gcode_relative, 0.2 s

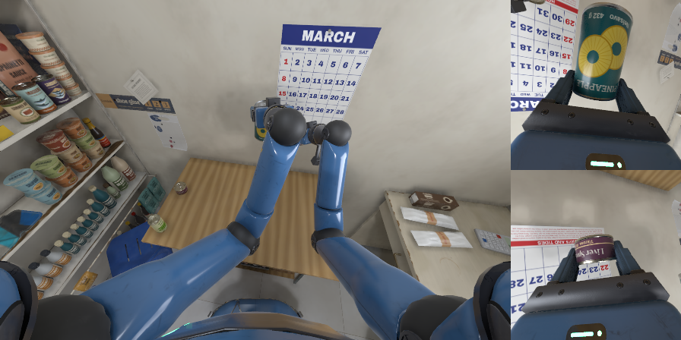R 683 -172 377, 75 24 -62, -31 95 0, 64. L 618 -34 526, 92 13 -38, -14 99 0, 74. Base. Head 0 49. Camera 110 0 825, 66 0 -75, 0 -100 0

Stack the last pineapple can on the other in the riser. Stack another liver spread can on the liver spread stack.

T1 G91 G1 X0.1 Y0.8 Z16.1 A0.0 B0.0 C0.0 S54.2
T2 G91 G1 X0.7 Y0.7 Z15.8 A0.0 B0.0 C0.0 S64.7
